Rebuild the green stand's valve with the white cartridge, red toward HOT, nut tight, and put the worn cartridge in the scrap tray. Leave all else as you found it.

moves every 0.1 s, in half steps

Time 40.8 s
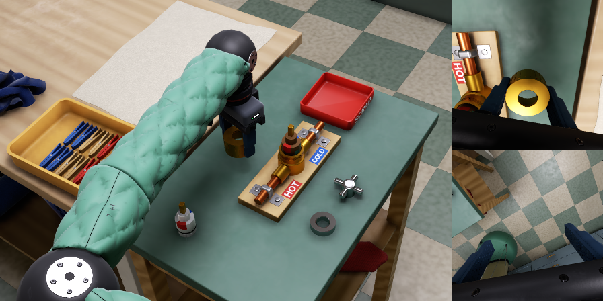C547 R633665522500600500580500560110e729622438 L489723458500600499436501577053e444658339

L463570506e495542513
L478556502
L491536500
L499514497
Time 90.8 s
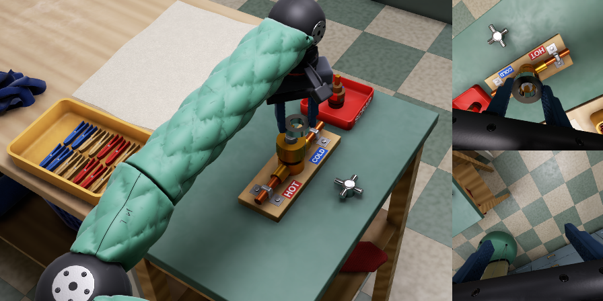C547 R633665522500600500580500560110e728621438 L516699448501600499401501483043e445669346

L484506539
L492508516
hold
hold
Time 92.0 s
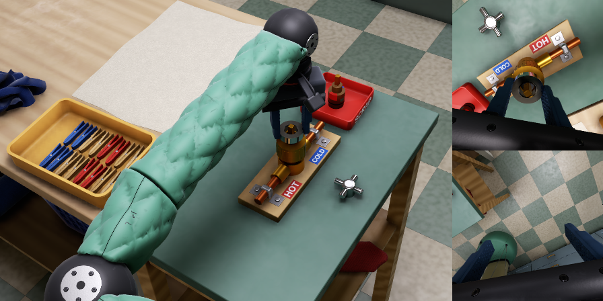C547 R633665522500600500580500560110e729622438 L515710452500600500401500483043e445674348

L499524497
L500512496
L500502496
hold
hold
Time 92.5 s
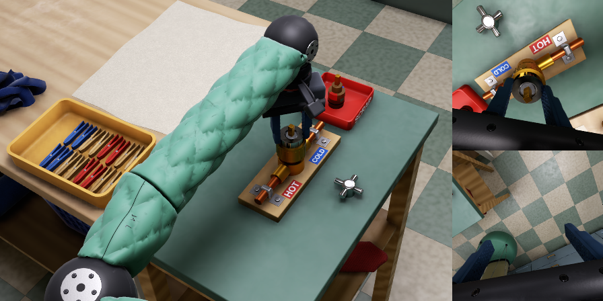C547 R633665522500600500580500560110e729622438 L515712452500600500401500483043e445675348

L499502497500500500519
hold
hold
hold
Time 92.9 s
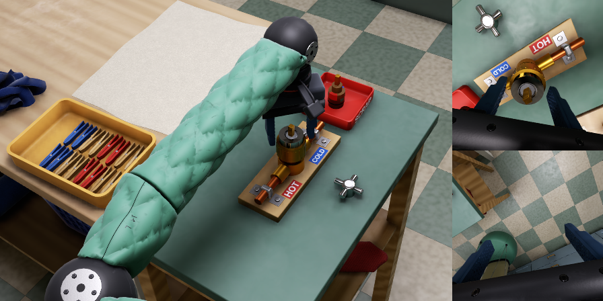C547 R633665522500600500580500560110e729622438 L515713452500600500401500483062e445676348

L502480496
L502456496
L508442493
L522440484
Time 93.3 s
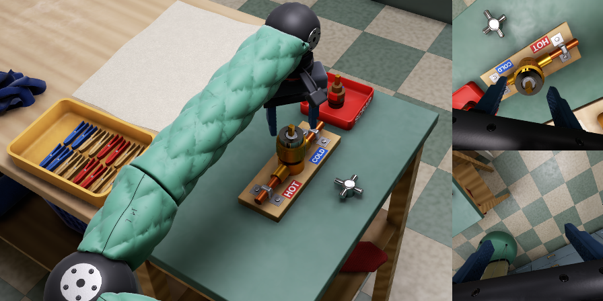C547 R633665522500600500580500560110e729622438 L516704451500600500401500483062e446673348

L544458471e513480514
L568488457e514486516
L583520449
L584544447
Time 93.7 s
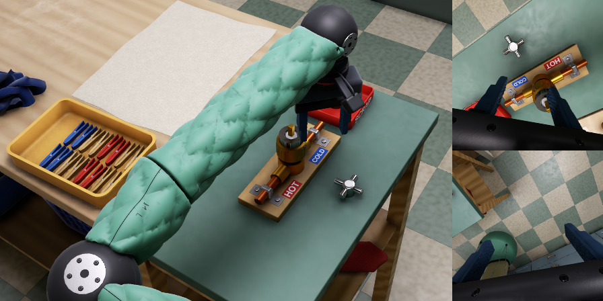C547 R633665522500600500580500560110e729621438 L531704443500600500401500483062e447669350

L569566455500500500500
L552586466e504544518
L533588476
L515570488
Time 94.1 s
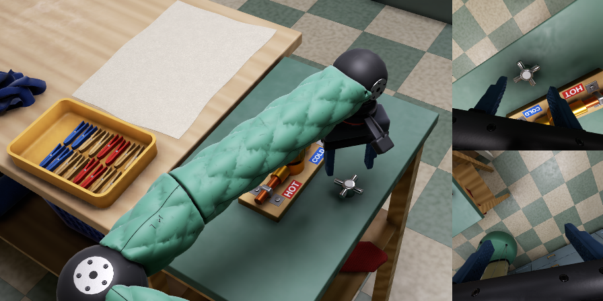C547 R633665522500600500580500560110e728621438 L541721437500600500401500483062e448676353

L505544494
L500518496
hold
hold
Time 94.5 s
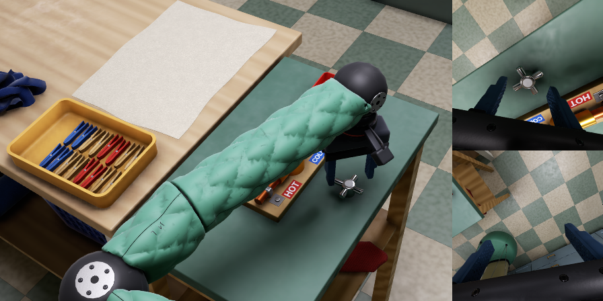C547 R633665522500600500580500560110e729621438 L541726437500600500401500483062e447680353

hold
L498516499
L498534499
L499542497
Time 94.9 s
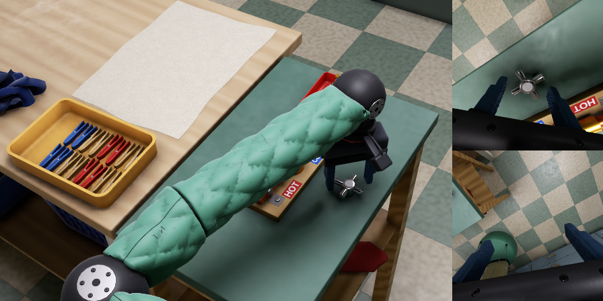C547 R633665522500600500580500560110e728621438 L541731437500600500401500483062e447683353

L501534498
L501520498
L499506497
hold
hold
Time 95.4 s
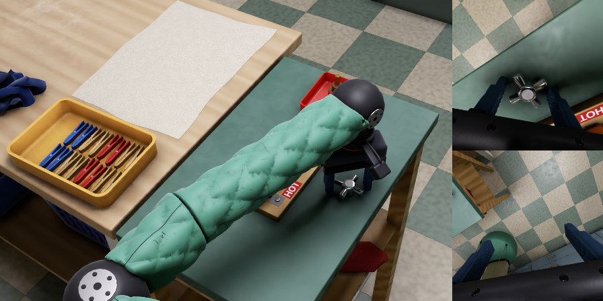C547 R633665522500600500580500560110e729621438 L541735437500600500401500483062e447686353

L499496497500500500460
L499496497500500500460
L501496498500500500460
L501498498500500500461
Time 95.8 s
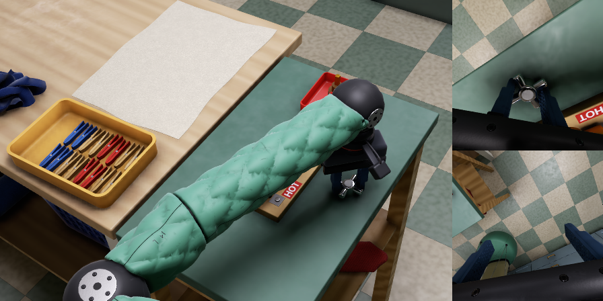C547 R633665522500600500580500560110e728621438 L541735437500600500401500483035e447686353

L499494497
L499472497e504486505
L498446499e504468502
L492418503
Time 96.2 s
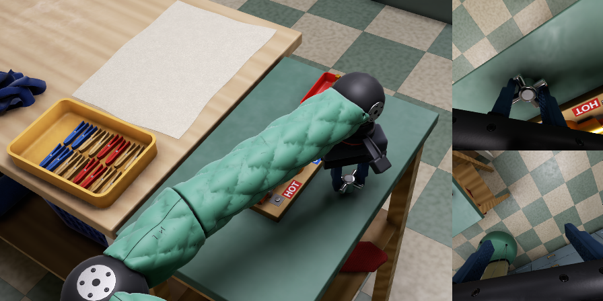C547 R633665522500600500580500560110e728621438 L540729437500600500401500483035e447682353

L483402507
L469396516
L456402524
L440420532e501470494
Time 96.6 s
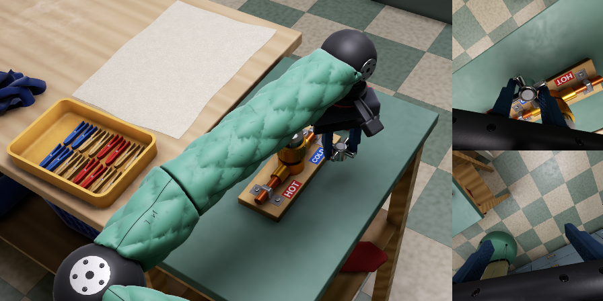C547 R633665522500600500580500560110e728621438 L535710441500600500401500483035e447673351

L428432539e501474494
L422450541e500484496
L429468537e499496497
L449488528
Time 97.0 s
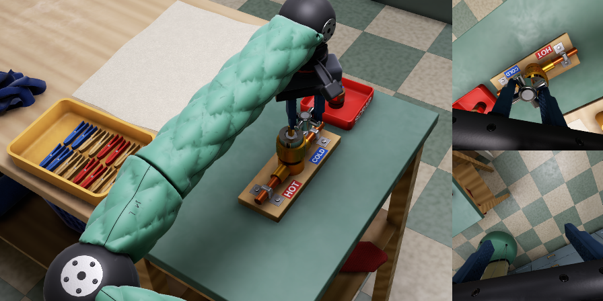C547 R633665522500600500580500560110e729621438 L519699449500600499401500483035e447668349

L468504517
L486506506
L496500500
hold
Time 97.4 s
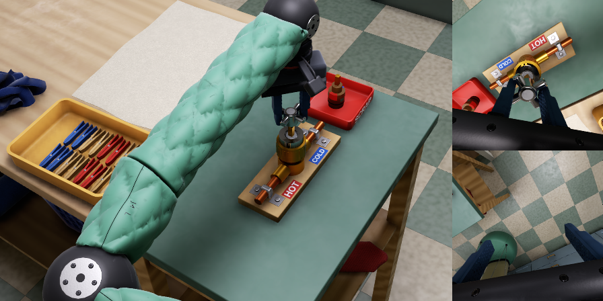C547 R633665522500600500580500560110e729622438 L515700452500600500401500483035e446669348

hold
hold
L500508496
L502520496
L501524498
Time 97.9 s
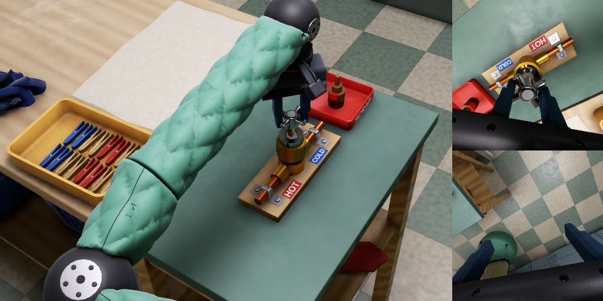C547 R633665522500600500580500560110e729622438 L515702452500600500401500483035e446671348

L499522497
L500522496
L499520497
hold
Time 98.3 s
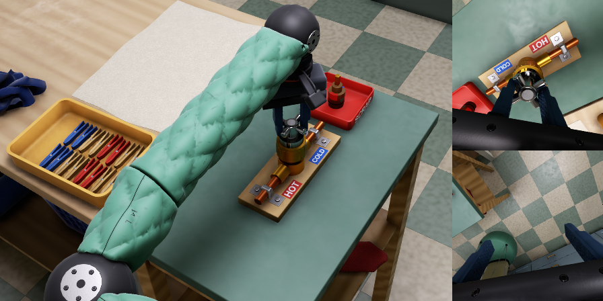C547 R633665522500600500580500560110e729622438 L515707452500600500401500483035e445673348

L499504497
hold
hold
L499504497500500500540
L499504497500500500540
